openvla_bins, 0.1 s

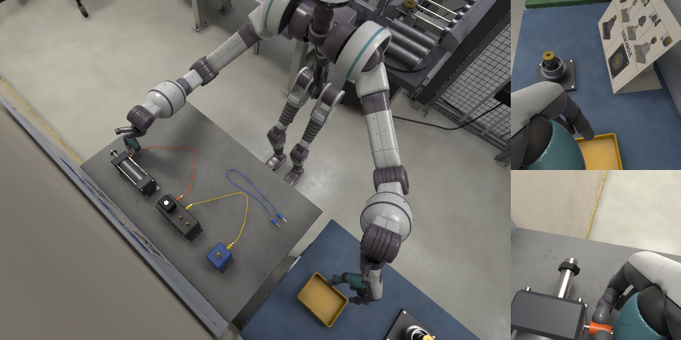R -578 -70 1367, -6 85 52, -63 -44 64, 0, tips 19 43 132, 28 69 136, 9 56 78. L 275 380 898, -57 47 67, -74 -64 -18, 50, tips 21 -10 153, 21 -106 155, 9 -55 93. Base. Camera 2110, 5 -44 -90

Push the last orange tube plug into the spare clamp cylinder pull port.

127 129 128 128 128 128 0 128 128 128 128 128 128 128 128 128 128 128 128 128 128 128 107 128 128 128 128 128 128 128 128 128 128 128 128
